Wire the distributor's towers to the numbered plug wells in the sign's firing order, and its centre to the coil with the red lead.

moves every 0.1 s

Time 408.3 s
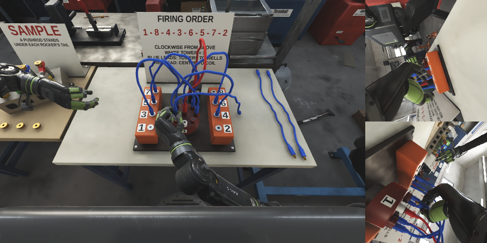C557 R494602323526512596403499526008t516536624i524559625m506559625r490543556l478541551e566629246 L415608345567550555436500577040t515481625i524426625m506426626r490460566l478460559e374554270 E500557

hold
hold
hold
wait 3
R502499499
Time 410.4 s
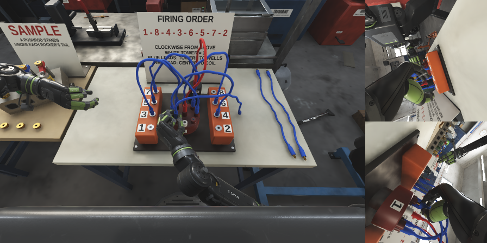C557 R494607323525511596403498526008t513536623i523559625m503559625r490543556l478541551e569629243 L415608345567550555436500577040t515481625i524426625m506426626r490460566l478460559e375554271 E500557

hold
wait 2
Ri496474487
hold
hold
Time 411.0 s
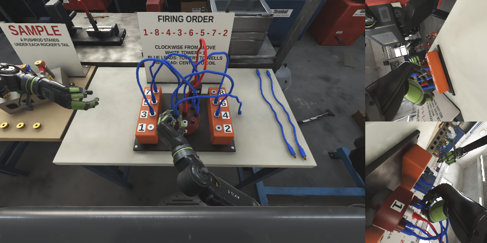C557 R494607323525511596403497526008t513536623i523559625m503559625r490543556l478541551e569628243 L416609345567550555436500577040t515481625i524426625m506426626r490460566l478460559e375554271 E500557

R504509499
R505512499
R506515499
R506515499498501499500
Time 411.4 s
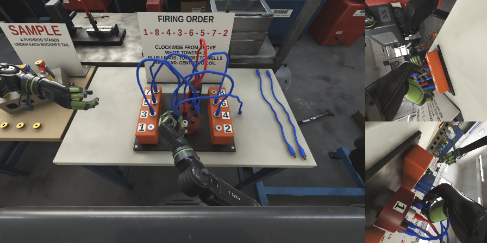C557 R495608323525510596403496525008t512537623i523560625m503559625r490543556l478541551e571628242 L416608345567550555436500577040t515481625i524426625m506426626r490460566l478460559e375554271 E500557

R507518499t509543473i497475488m502478487
R507520499
R508520499
R508519500
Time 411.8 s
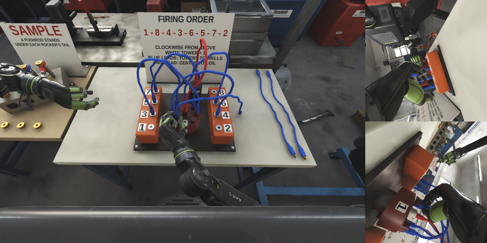C557 R495609324525509597403495525008t512539623i520562626m503561626r490543556l478541551e572628241 L416608345567550555436500577040t515481625i524426625m506426626r490460566l478460559e375554271 E500557

R507518500495501498500
R505518501494501498500
R504518501
R503518501497502498500
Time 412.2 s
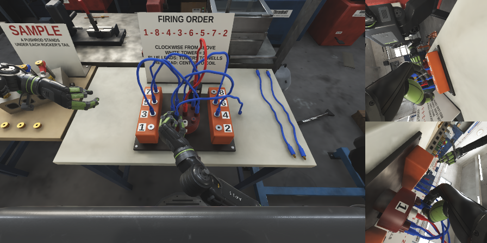C557 R495609324524510596403495525008t511539622i520562626m503561626r490543556l478541551e572628241 L416608345567550555436500577040t515481625i524426625m506426626r490460566l478460559e375554271 E500557

R502513500
R502506500496501497500e498500505
R501498500
R500494500
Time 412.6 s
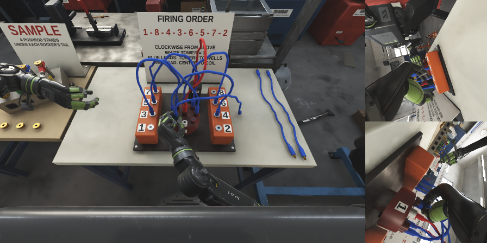C557 R494609323526512596404498526008t514539623i521562626m504561626r490543556l478541551e570628242 L416608345567550555436500577040t515481625i524426625m506426626r490460566l478460559e375554270 E500557

R500494500
hold
hold
R501497499t502523490i500486495m501487494
Rt499500500i499500500m500500501
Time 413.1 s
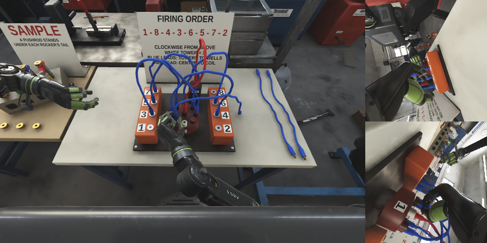C557 R494609323526512596404499526008t515538623i522562626m506561626r490543556l478541551e569628242 L415608344567550555436500577040t515481625i524426625m506426626r490460566l478460559e374554270 E500557

Rt500498500i499502500m499502500
R500498498t499496500i499504500m499504500
R500498497t499489500i500510500m499510499r500499502l500499502
R500498494500499501500t499478500i501517499m501517499r500496503l500499504
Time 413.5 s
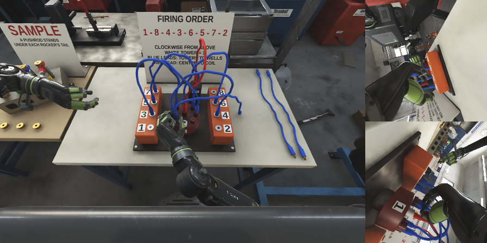C557 R494608322526512596404498526023t515530624i521569626m504568626r490543557l478541552e569629242 L415608344567550555436500577040t515481625i524426625m506426626r490460566l478460559e374554270 E500557

R500497490501495501500t500481500i502512499m501512499r500499505l500499503
R501495488502491501500t500490501i502506500r500499503l501499505
R505496487503487501500i502500500m501501500r500501505
R508498487503484501500m501500500r500499505l501499504
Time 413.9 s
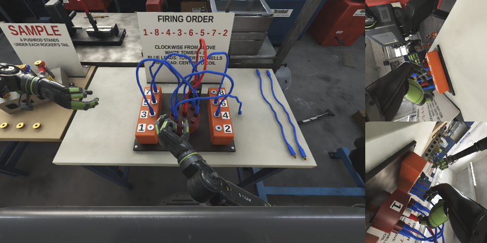C557 R494606318510509599401496511047t515516624i523578625m506578625r490541562l478540557e577627242 L415608345567550555436500577040t515481625i524426625m506426626r490460566l478460559e374554270 E500557

R511500489502482500500r500499505
R514500492502482500500r500500502
R518501496502482499500r500500501l500500501
R521501498502482499500
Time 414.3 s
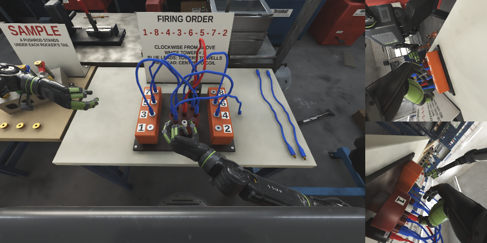C557 R499607315483506598402497483046t515516625i524577625m506578625r490540565l479539559e599616247 L415608345567550555436500577040t515481625i524426625m506426626r490460566l478460559e374554270 E500557

R525500500501483498500
R528500502500483497500
R532499505499482496500
R535499507499483495500
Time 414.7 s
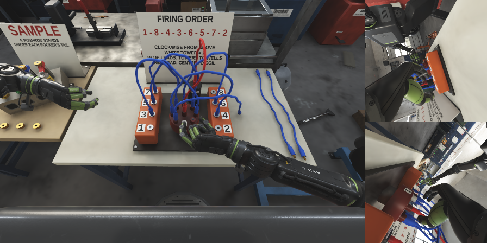C557 R510607316458508590410502457046t515516625i524577625m506578625r490540566l478539560e619596252 L415608344567550555436500577040t515481625i524426625m506426626r490460566l478460559e374554270 E500557

R538498508498484495500
R540498509497484494500
R542499511497485494500
R544500513498485493500
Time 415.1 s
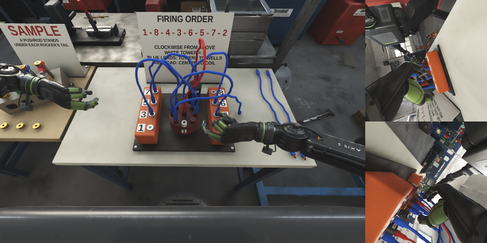C557 R527608320439516577423508437046t515516625i524577625m506578625r490540566l478539560e630573253 L415608344567550555436500577040t515481625i524426625m506426626r490460566l478460559e374554270 E500557

R544503514498485493500
R544505516499485493500
R543507517500485493500
R542510518501485493500
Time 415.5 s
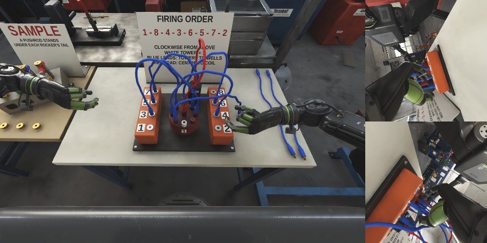C557 R546611327425525561440515421046t515516625i524577625m506578625r490540566l478539560e631568255 L415608344567550555436500577040t515481625i524426625m506426626r490460566l478460559e374554270 E500557

R539513519502486494500
R537515520503486494500
R534518520504485494500
R532521521505485494500
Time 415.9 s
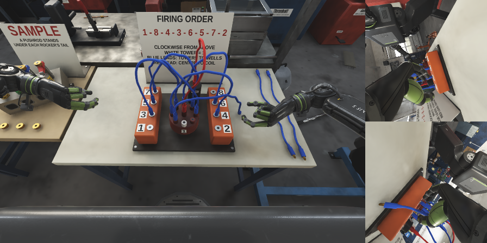C557 R562618336416529545460523411046t515516625i524577625m506578625r490540566l478539560e626572265 L415608344567550555436500577040t515481625i524426625m506426626r490460566l478460559e374554270 E500557

R526523521505487494500
R520524520504489495500
R510523517
R502521514501498499500
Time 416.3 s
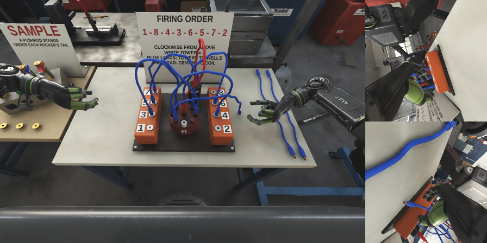C557 R570627343412532536473528408046t515516625i524577625m506578625r490540566l478539560e617578278 L415608344567550555436500577040t515481625i524426625m506426626r490460566l478460559e374554270 E500557

R498513507
hold
R499501499
hold
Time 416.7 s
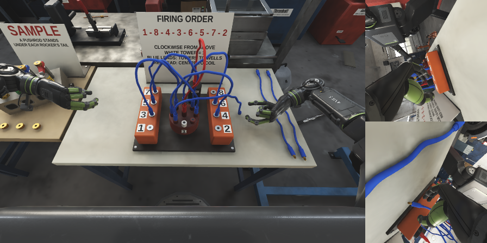C557 R570630345412532536473529408046t515516625i524577625m506578625r490540566l478539560e614580281 L415608344567550555436500577040t515481625i524426625m506426626r490460566l478460559e374554270 E500557

hold
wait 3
R499499499
hold
hold
